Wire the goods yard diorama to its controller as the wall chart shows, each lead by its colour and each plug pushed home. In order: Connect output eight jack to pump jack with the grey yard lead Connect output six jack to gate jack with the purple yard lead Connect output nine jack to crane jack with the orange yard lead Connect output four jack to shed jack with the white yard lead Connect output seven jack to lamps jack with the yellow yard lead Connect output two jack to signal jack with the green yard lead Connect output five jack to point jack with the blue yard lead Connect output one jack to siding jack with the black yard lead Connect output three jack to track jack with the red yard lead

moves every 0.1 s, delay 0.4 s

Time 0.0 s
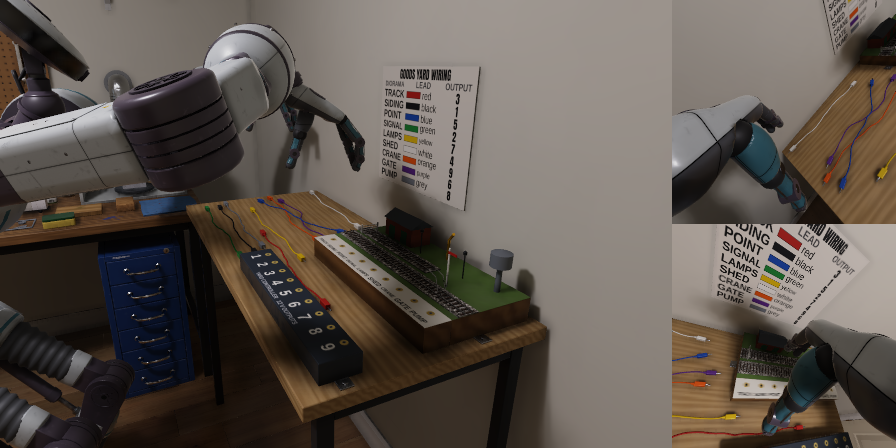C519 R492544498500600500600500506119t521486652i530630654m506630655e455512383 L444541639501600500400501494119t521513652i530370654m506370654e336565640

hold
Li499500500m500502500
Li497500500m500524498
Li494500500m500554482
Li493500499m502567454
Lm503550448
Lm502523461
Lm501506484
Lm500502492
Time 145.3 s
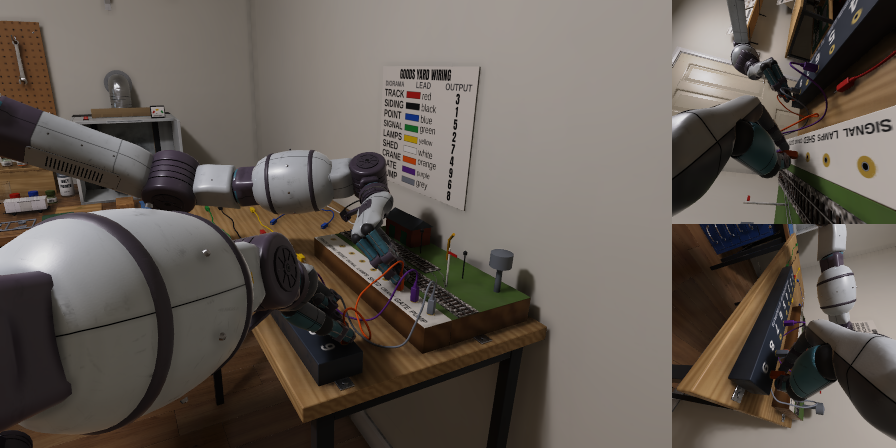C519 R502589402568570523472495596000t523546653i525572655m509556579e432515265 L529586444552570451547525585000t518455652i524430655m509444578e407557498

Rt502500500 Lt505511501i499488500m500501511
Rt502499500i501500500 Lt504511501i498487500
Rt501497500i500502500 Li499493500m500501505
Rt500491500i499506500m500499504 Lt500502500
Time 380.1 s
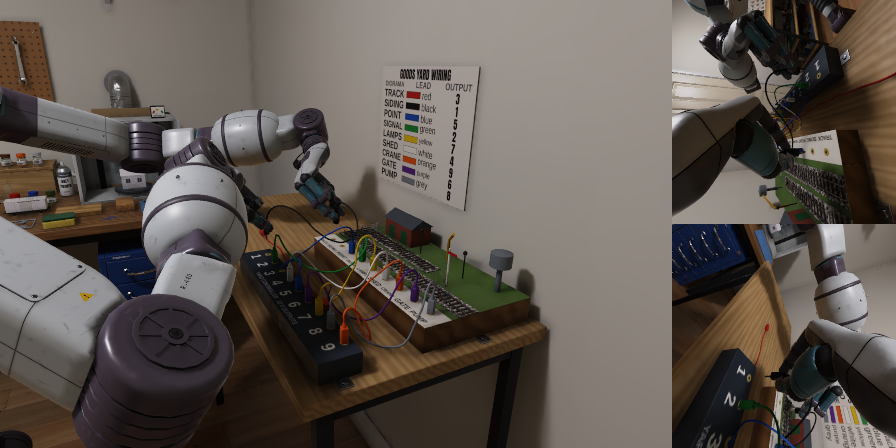C519 R460577488562573530471485595000t522545653i524572654m509555579e457564338 L500576501561569462548505587000t524457653i527431655m509444579e374548543

hold
hold
hold
R499506500496500499500 L501500499499500500500
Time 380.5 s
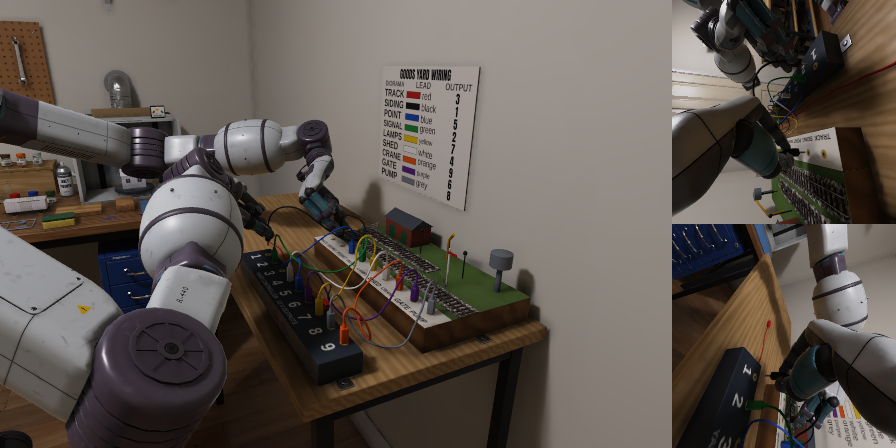C519 R460580488563572530473485595000t522545653i524572654m509555579e456566338 L502580497561569462548505587000t524457653i527431655m509444579e376549541

R498512501492500498500 L502500499498500501500
R499511501494500498500 L502502500
R500507501 L501503501
R500505500 L500505500
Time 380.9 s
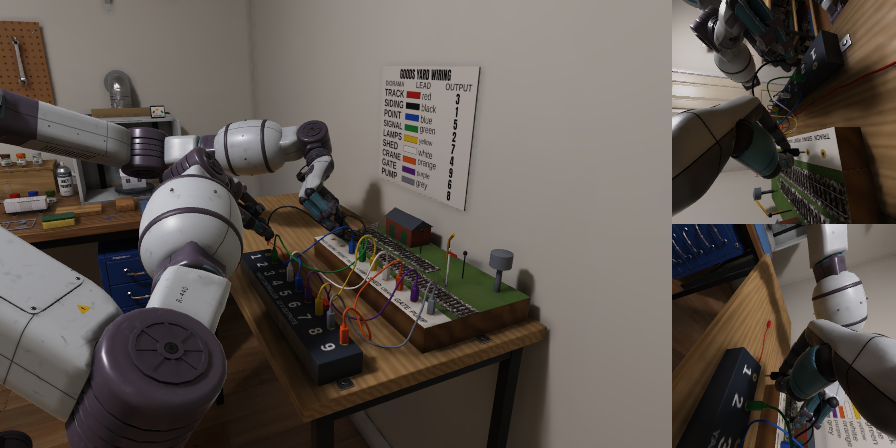C519 R460580488563572529472485595000t522545653i524572654m509555579e456565339 L502580497561569462548505587000t524457653i527431655m509444579e376549541

R500505499 L500505499
R500506499 L501505500
R500505500 L501504500
L500504500
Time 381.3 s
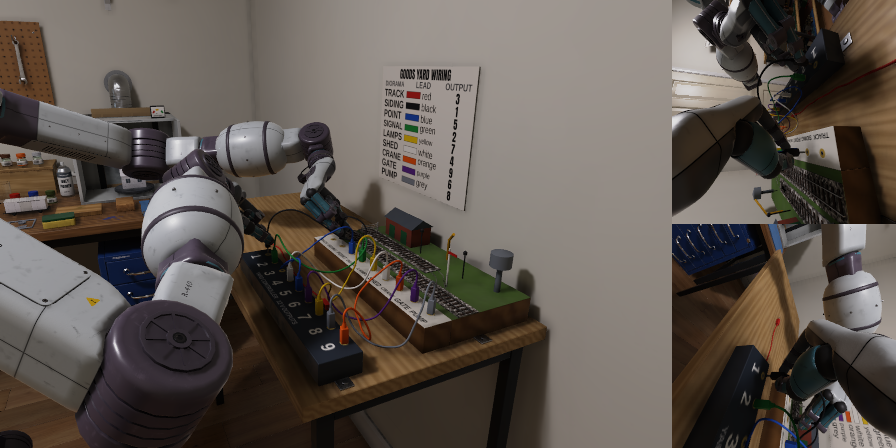C519 R460584488565572524472493596000t522545653i524572654m509555579e456566341 L503581497561569461548507587000t524457653i527431655m509444579e376549541

hold
L501502501
hold
hold
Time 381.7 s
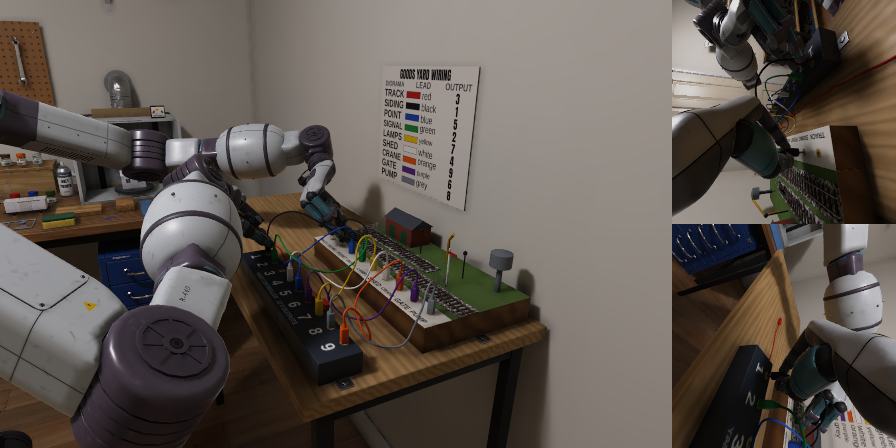C519 R460586488565572524472492596000t522545653i524572654m509555579e456566340 L503583496561569461548507587000t523456653i527431655m509444579e376550540

hold
Rt505528488i505473488 L501501501499500501500t505471488i503530486
R501502500t505530487i506471487 L502501501498500502500t506469487i504532485
Rt505531487i506470486 L502502501498500502500t506468487
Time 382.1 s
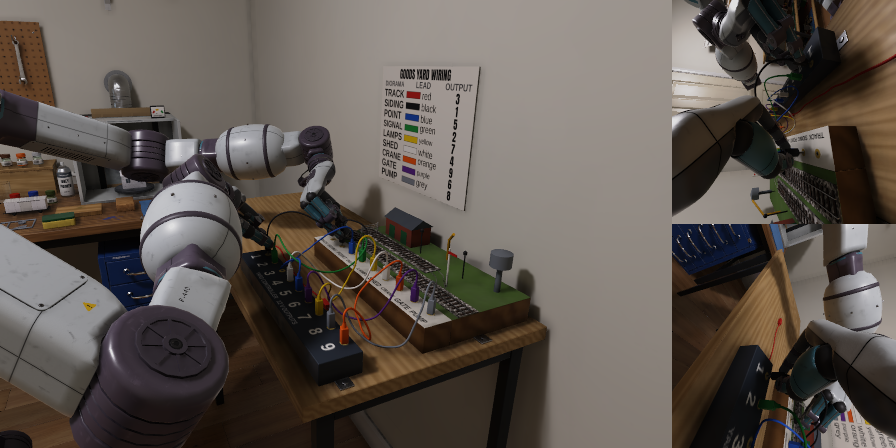C519 R460586488565572524472492596000t522545653i524572654m509555579e456566340 L503583497561569461548507587000t523456653i527431655m509444579e377550540

hold
R500503499 L500502501
R500504499 L500503501
R501506499 L501505500
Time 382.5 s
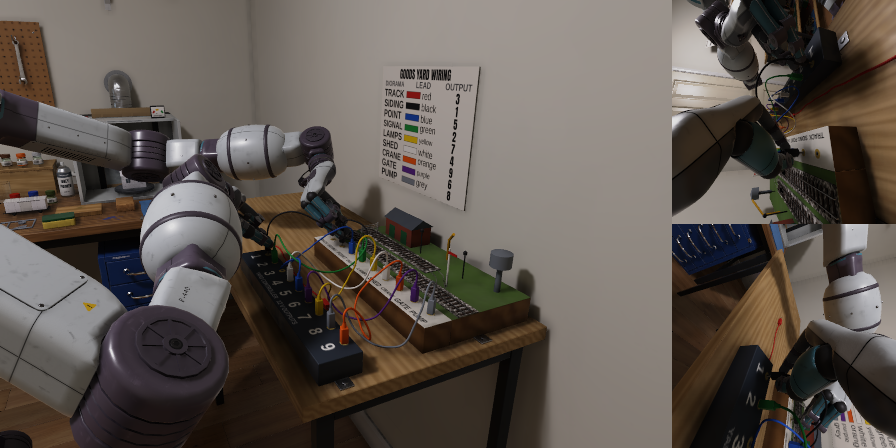C519 R460586488565572525472492596000t522546652i524572654m509555579e456566340 L503583497560569460548509587000t523456653i525431655m509444579e378550539

R502508499 L502507500
R502509499 L502509501
R502509499 L502509501
R502510499 L502511501
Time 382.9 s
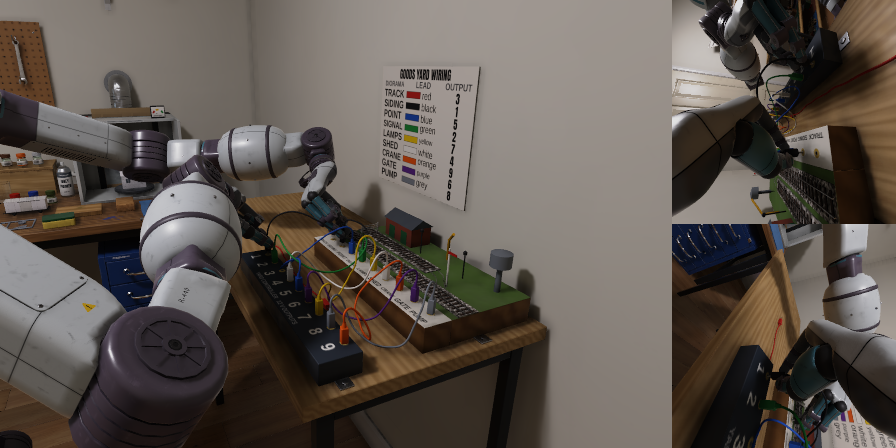C519 R459586488565572525472492596000t522546652i524572654m509555579e456567340 L503583497559569459548510587000t523456653i524431655m509444579e378550539

R503511498 L502512501
R503513498 L503513501
R503513499t505530487i506469486 L503514501
R503510499 Lt504469487i507533484
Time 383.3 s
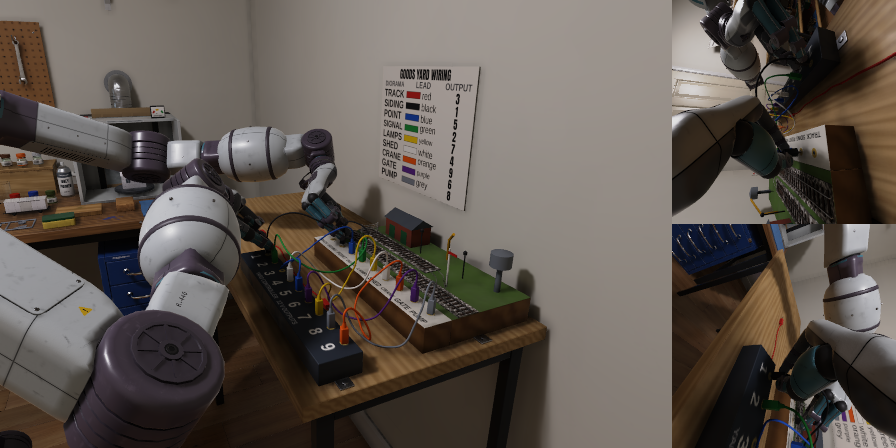C519 R459588488565572525472492596000t521547652i524572654m509555579e455568340 L503584497560569459548510587000t522456653i524431655m509444579e378551538

hold
hold
hold
hold
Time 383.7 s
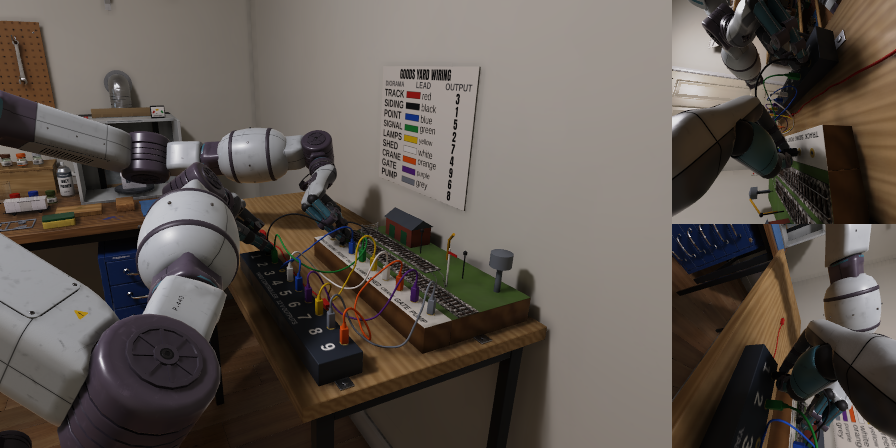C519 R460589487565572525472492596000t520547652i524573654m509555579e454568339 L503585497560569459548510587000t521455652i524430655m509444579e378551538

L503512500
L502513498
hold
hold
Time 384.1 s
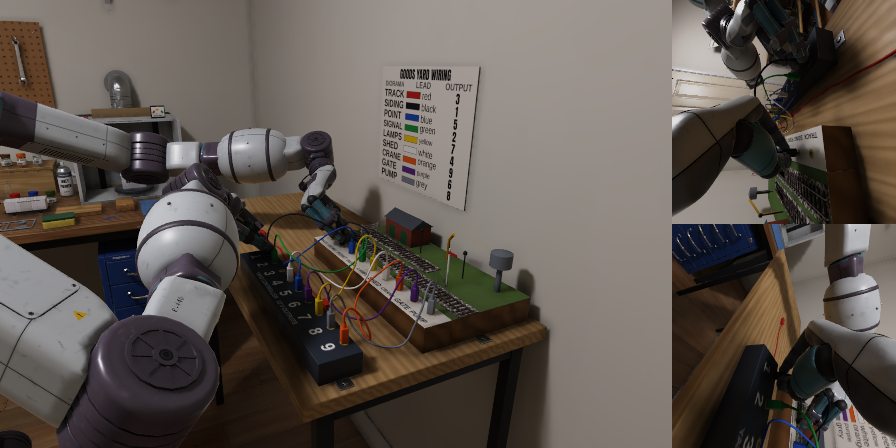C519 R459589487565572525472491596000t520548652i524573655m509555579e454568339 L503585497560569459548510587000t520455652i524430655m509444579e378552538

L505512502
L506513505
hold
L505511503
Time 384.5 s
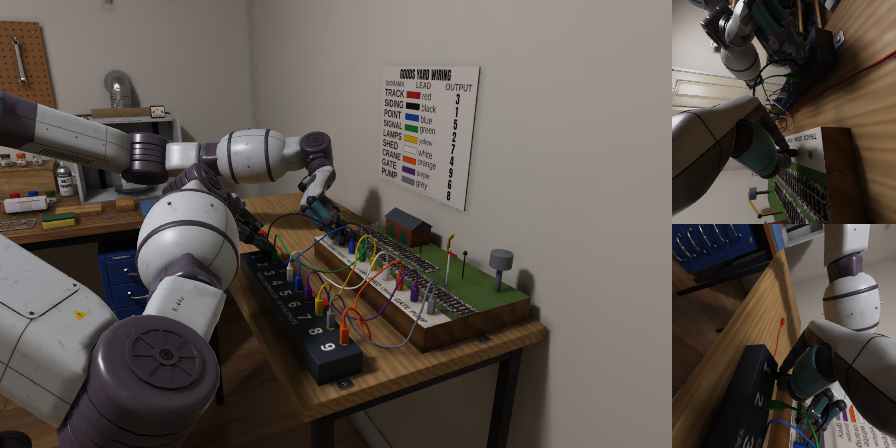C519 R460589488565572525472491596000t520548652i524573655m509555579e454568339 L503586497560569459548510587000t519455652i524430655m509444579e377552538

L504512501
L503512500
Le500500501
Re501499499
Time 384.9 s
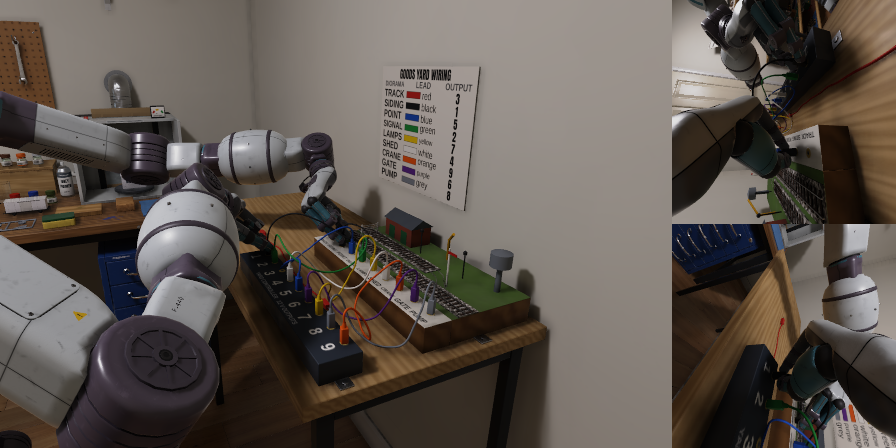C519 R460589487565572526472491596000t520548652i524573655m509555579e454568339 L503586497559569458549510587000t519454652i524429655m509444579e378552538

hold
hold
R502505501 L502505499
R501501502 L501500498
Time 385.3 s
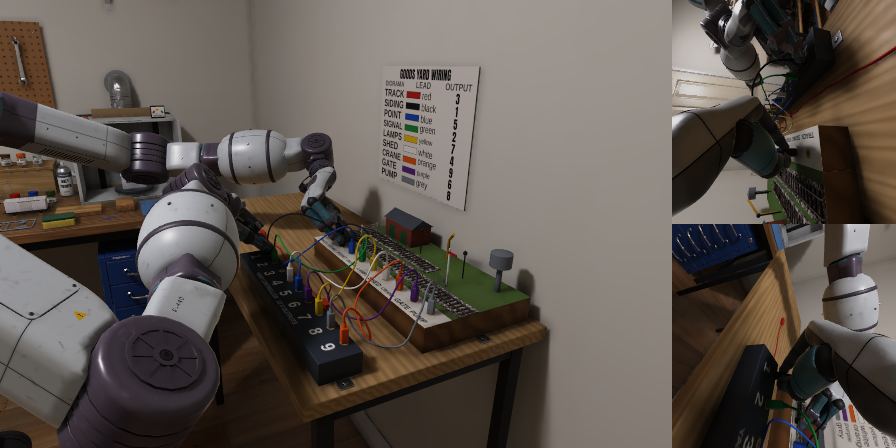C519 R460589487565572526472491596000t520548652i524573655m509555579e455568339 L503586497560569459548510587000t519454652i524429655m509444579e378551538

R501499502 L501498498
R500498501 L501497499
L501497499
L501498499
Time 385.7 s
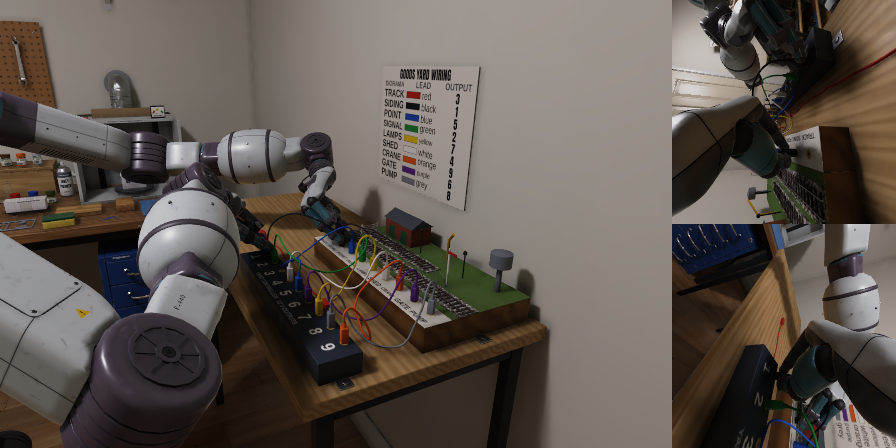C519 R460589488565572525472492596000t520547652i524572655m509555579e455568340 L503586497559569459548510587000t520455652i524430655m509444579e377551539

R500502500 L501501499
R500505500t504523491i504476490 L501504499t503477491i505526489
R500506500t501508498i501492498 L501505499t501492498i501509497
Rt501500500i500501500 Lt501500500i500499500
Rt501499500 L501504499t501500500
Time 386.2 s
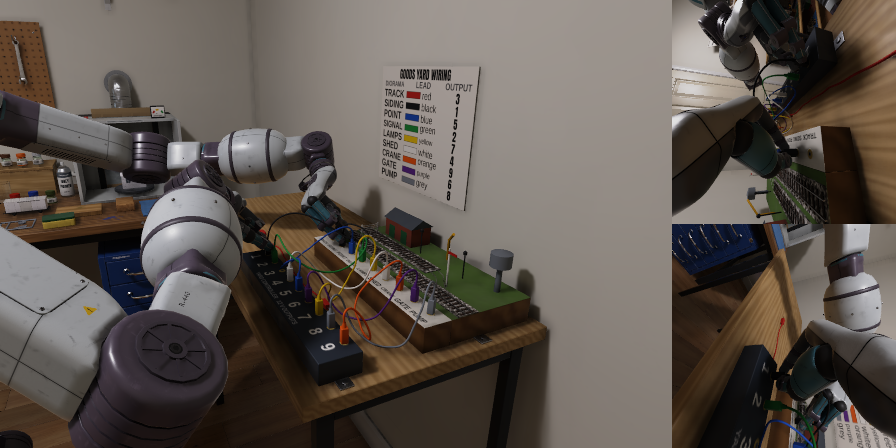C519 R460589488564573524472492596000t521547652i524572655m509555579e455567340 L503586497559570459548510587000t520455652i524430655m509444579e377551539

Lt501500500i500499500
Rt501499500i500500499 Lt501500500i500499500
Rt501498500i500503500 Lt501502500i500497500
Rt501492500i499507500m500499503 Lt501507499i499492499m500502503
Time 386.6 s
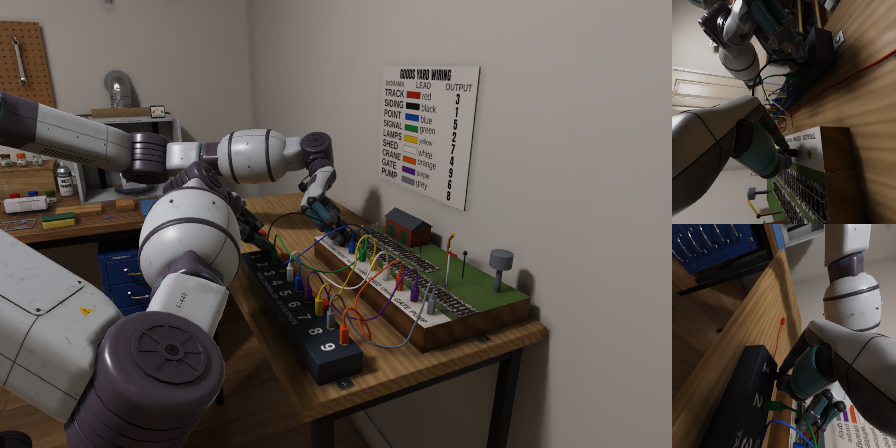C519 R459589488565572525472492596000t520545653i524574655m509555579e455568340 L503586497560569459548510587000t519457653i524429655m509444579e377552539

Rt501489500i499509500m500497505 Lt502511500i499490499m500501504
Rt500492500i499505500m500499509 Lt501509500i499493499m500501509
Rm500500505 Lt500503501i499497500m500499506
Ri500499500m500500504 Lm500500504
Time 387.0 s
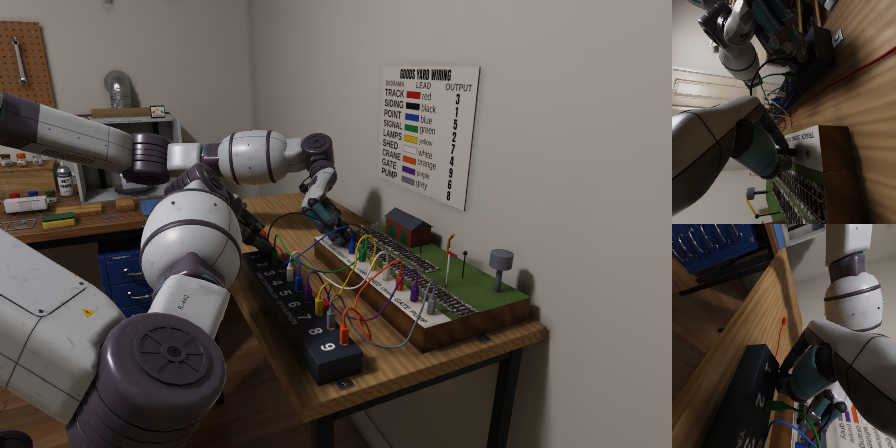C519 R460590488564572524472492596002t521543653i524576654m509555579e455568340 L503587497559569459548510587003t520459653i524426655m509444579e377552539

Rm500500503 Lt500498500m500500503
Lm500500503
Rm500500503
Rm500500503 Lm500500503
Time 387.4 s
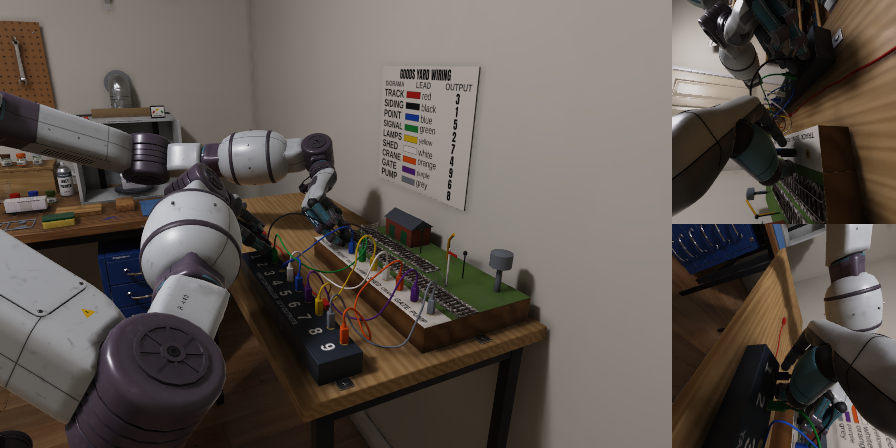C519 R460590488564572524472493596013t521534653i523582655m509554587e455568340 L503587497559569459548510587016t521467653i523418654m509445587e377552539

hold
R499500500t501498500i500503500m500501502 L499500501i500501500m500501503
R494498498 L491498507
R488496496 L482495514t501493498i501508498m500500499
R482494494 L474492523t500500501i500501500m500500501e476496519
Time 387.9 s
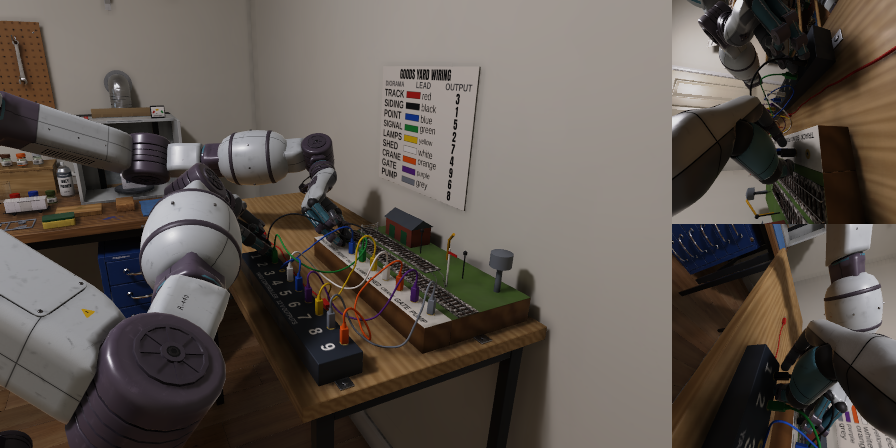C519 R460590488564572524472492596013t521534653i523582655m509553591e455568340 L503587497559569459548510587013t521466653i523418655m509445591e377552539

R479494492 L472490527499499500500t500500501i500501500e473494521
R482494492 L478491525499493503500t500492498i501508498m500500499
R488495493 L485495520500487506500t500499500i500499500m499500500
R493494494 L491495517500484507500t500494499i500503500m500500499
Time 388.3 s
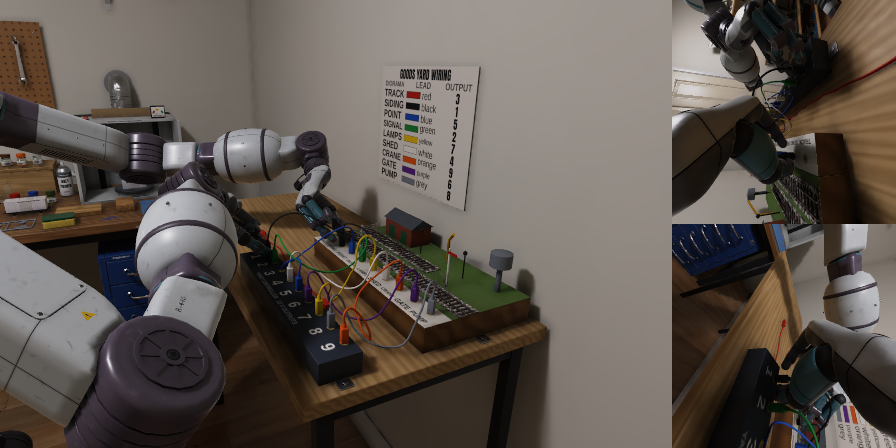C519 R455588486564573525472492596017t522532653i523585655m509554593e454569339 L497585502559570460548509587007t522462652i524423654m509446592e371552544

R495494493 L493495516500483507500t500504502i499494502m500500501
R496494493 L493495515499482507500t500503501
R497493492 L493495516500482507500
R498493492 L493496516500482507500e478490514
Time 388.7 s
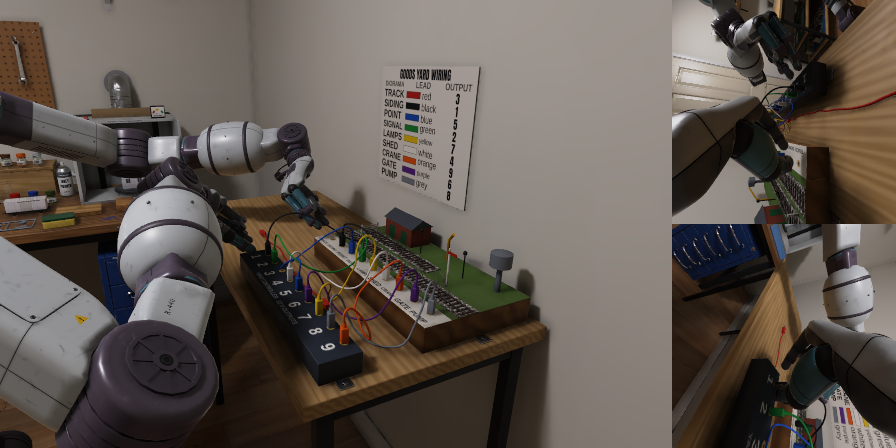C519 R449586483564572525472492596017t522532653i523585655m509554593e453569338 L489582512561573470532512594005t521460652i524424654m508446592e359550551

R500493492499499500500e505491493 L492496515500482507500e479488514
R501493492 L491496515500482507500e478489512
R502492492499499500500 L491496515500482506500e479488511
R502493492499498500500 L489498514500482507500
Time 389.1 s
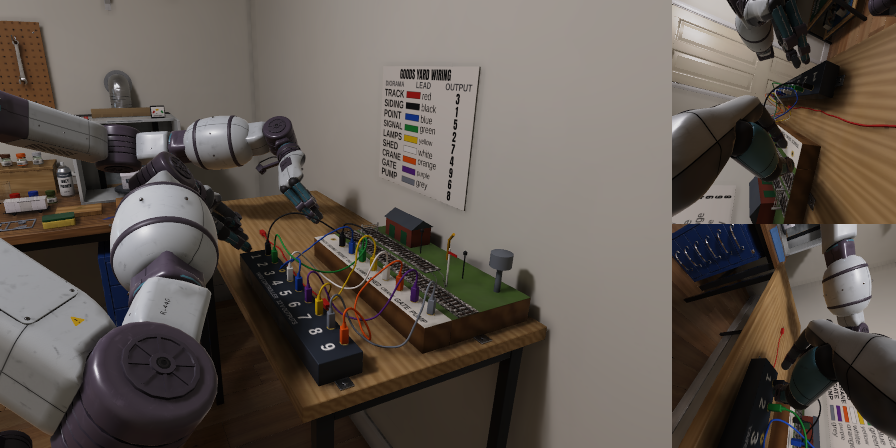C519 R448583480564572525472492596017t522532653i523585655m509554593e454568336 L486580519558580486505514599009t521463653i523421655m509446593e350547556

R502492492 L489497513499482507500
R503493491499499500500 L489497513500482507500
R503493492499499500500 L488498513500482507500
R503493492500498501500 L487497512500482507500
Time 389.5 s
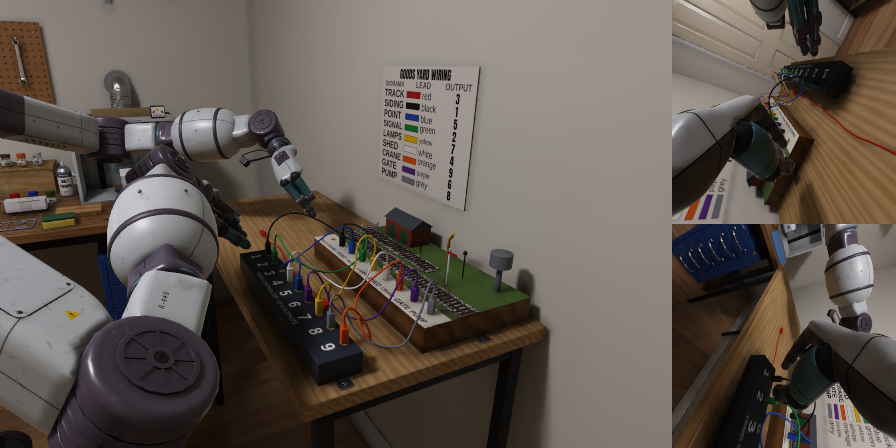C519 R449580477564573525470494595017t522532653i523585655m509554593e456564332 L482579526551586501476513596009t521463653i523421655m509446593e341542561

R503493492500498501500 L487498512500482507500
R504493492499498500500 L487498512500483507500
R505493493 L487499511500483507500e488487506
R505494492499499500500 L486499512498482505500e485488506
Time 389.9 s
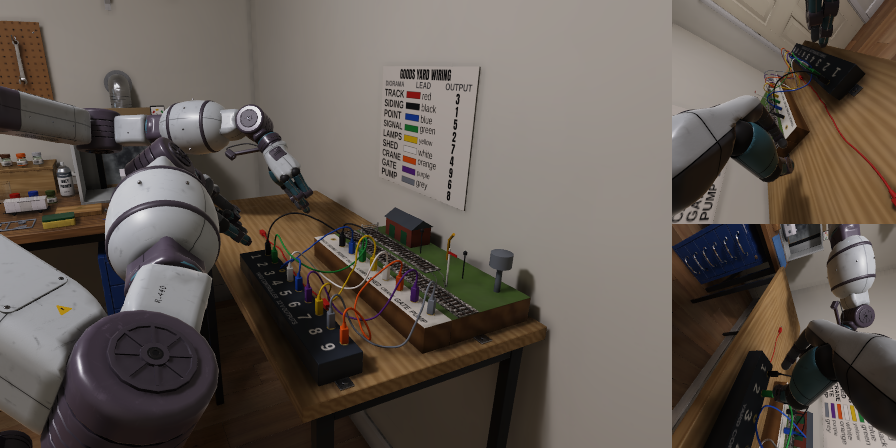C519 R450577473563573526468494594017t522532653i523585655m509554593e457561328 L476578532540591513450510586009t521463653i523421655m509446593e334536565

R504494492499499500500 L485499511495482503500
R504493492499498500500 L484499512493482503500
R504492493 L485499512493482503500
R505493493499499500500 L485499512494482502500
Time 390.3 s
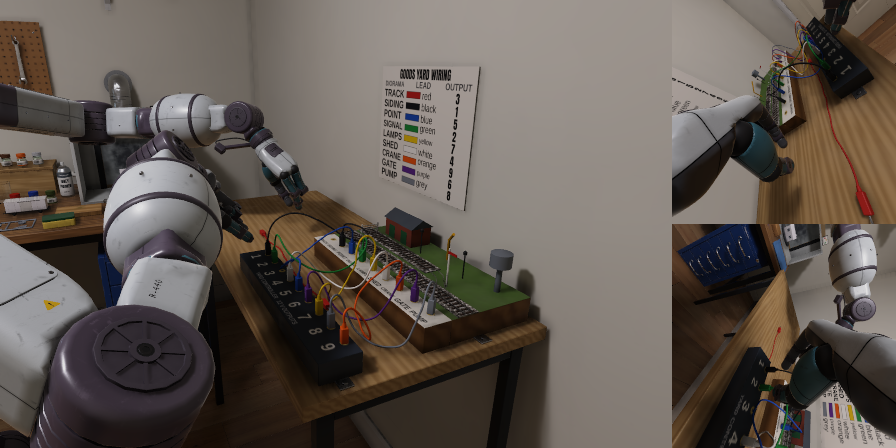C519 R452574470563573527466495594017t522532653i523585655m509554593e458557324 L470577538527594520429506570009t521463653i523421655m509446593e329531567

R504494493499498500500 L485500512494482502500
R504493492 L485499512493482502500
R504493492499499501500 L485500512493482502500
R505493492499498500500 L485500512494482502500
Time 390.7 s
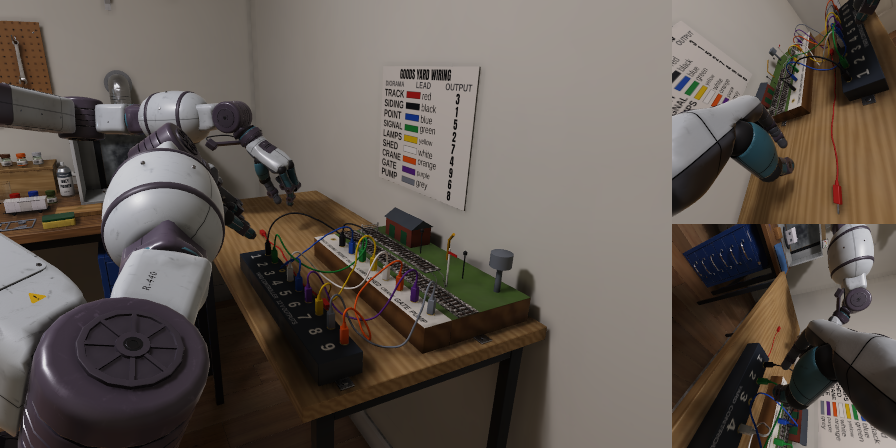C519 R453571466562573527464496593017t522532653i523585655m509554593e458553321 L463577542519597517413509548009t521463653i523421655m509446593e321530569

R505493492 L485501512494482503500
R504494492499499500500 L485501512493482503500
R504493493499499500500 L485502512493482502500e486494501
R504493493499498501500 L485504513494482502500e486494501
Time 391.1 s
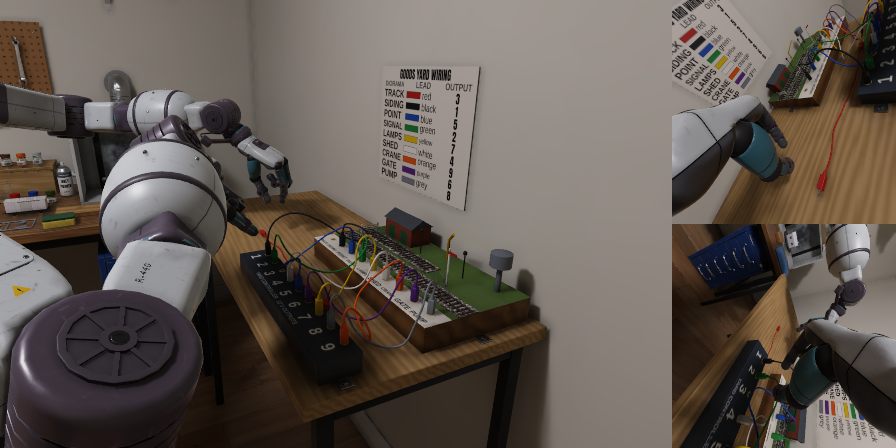C519 R455568463562574528461498592017t522532653i523585655m509554593e459549317 L456577547513599511403510522009t521463653i523421655m509446593e313528569

R505493492 L486506511494482502500e489498500
R505494492500499500500 L489510509494482503500e493501500
R504493492500498500500 L492514507494482503500
R505494492499498500500 L496518504494482503500
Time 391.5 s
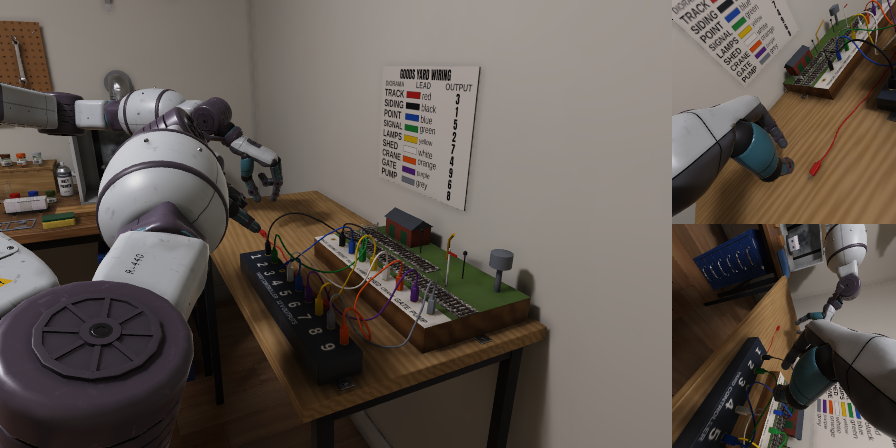C519 R457565460561574529459498591017t522532653i523585655m509554593e459545313 L449578552507600503400508494009t521463653i523421655m509446593e307526570

R505494493e500489492 L499518502494483502500
R502496496e501491495 L501511501497489501500
Re501496498
R500500500
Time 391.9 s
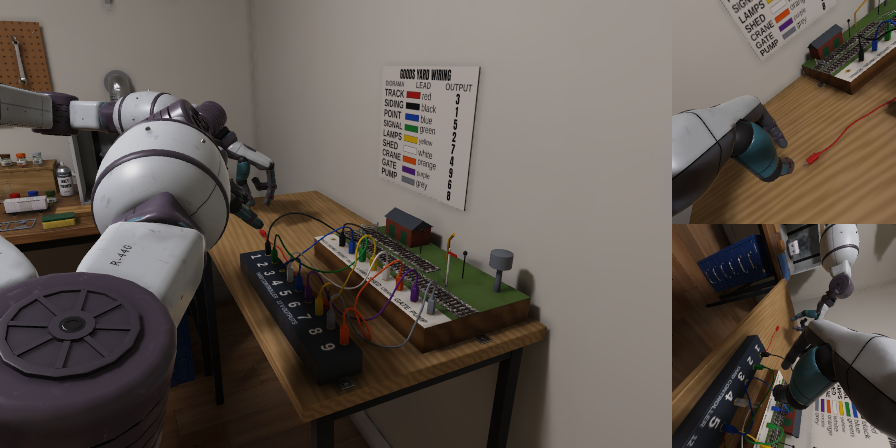C519 R459562456560574530457499590017t522532653i523585655m509554593e458542308 L445584555504600495406502467009t521463653i523421655m509446593e305528569

hold
L500500500
hold
hold
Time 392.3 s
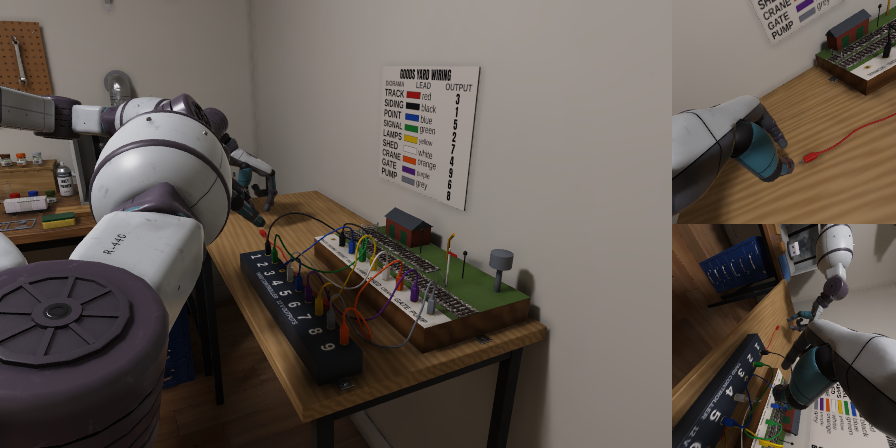C519 R459561455560574529457499590017t522532653i523585655m509554593e459539307 L446586555504600492409500458009t521463653i523421655m509446593e306529569

hold
L502509492499499500500
L505518484499497500500
L507521482
L506518485500498500500
L503517491
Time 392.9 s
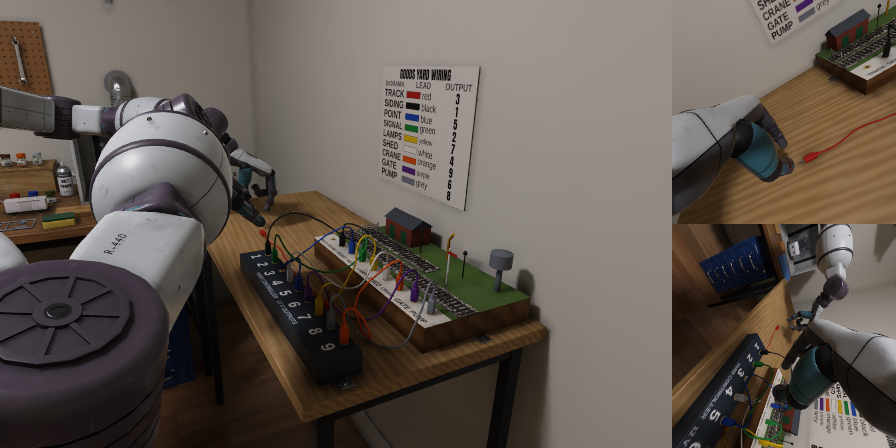C519 R459561455560574529457499590017t522532653i523585655m509554593e459539307 L446588554504600492409500458009t521463653i523421655m509446593e307530569

L501516495
L500513498
L500511499e503501499
L500508500
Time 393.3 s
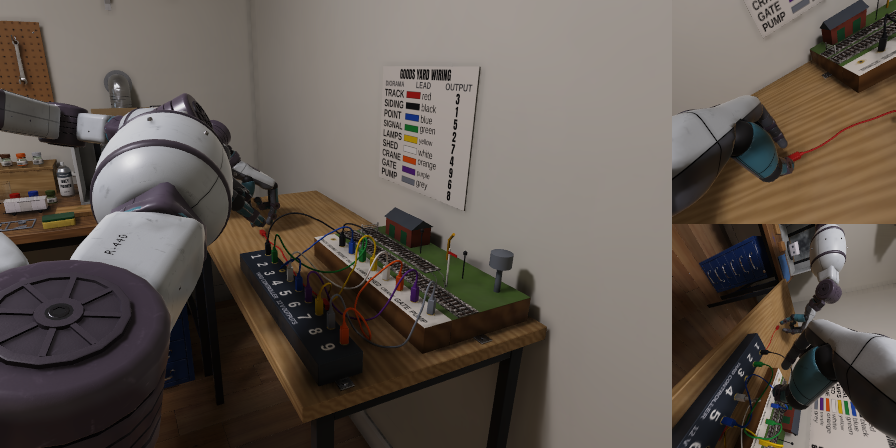C519 R460561455560574529457499590017t522532653i523585655m509554593e459539307 L448596548504600491411499455009t521463653i523421655m509446593e310535568

L500506500
hold
L499506500500500501500t500497500i500501500
Lt500494500i500504500
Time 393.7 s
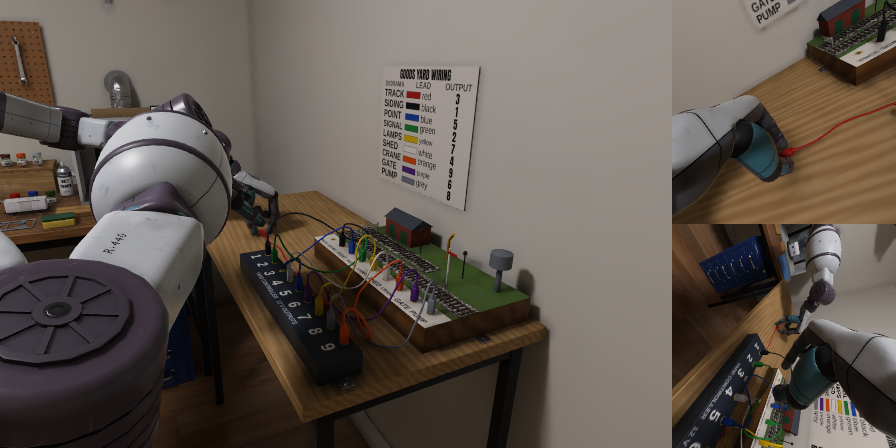C519 R459561456560574529457499590017t522532653i523585655m509554593e459539307 L449600547504600491411500455009t521463653i523422655m509446593e311536567

L500505500
Lt500493500i501505500
Lt500495500i501506500
Lt500495500
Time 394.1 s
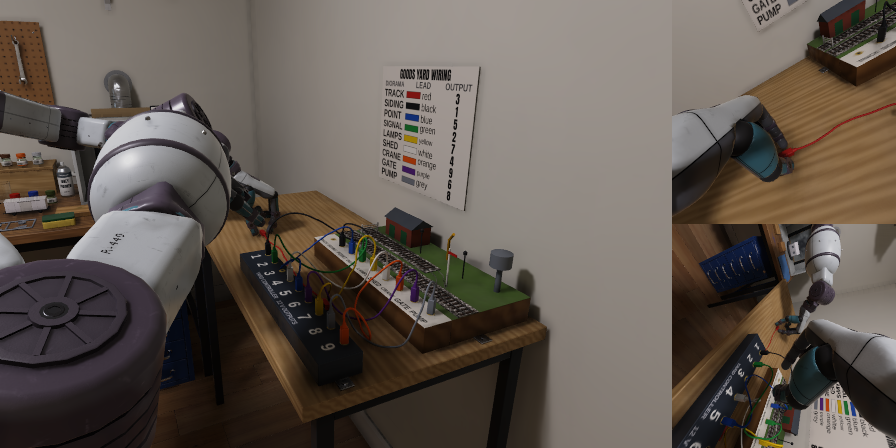C519 R459561455560574529457499590017t522532653i523585655m509554593e458539307 L449600547505600492411500455008t521462654i523422655m509446593e311536567

Lt500495500i501507500
Lt500499499i501504499
Lt500494498i501509497m500500499
Lt501489496i502514495m500501496
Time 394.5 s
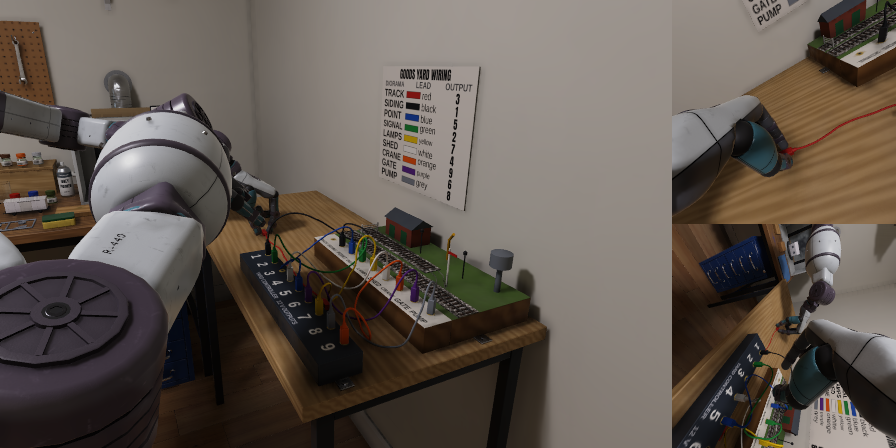C519 R459561455560574529457499590017t522532653i523585655m509554593e459539307 L449600547505600492411501455000t521455654i524424656m509446593e311536567

Lt502486495i503517494
Lm500500496
Lm500500496
Lm500500496
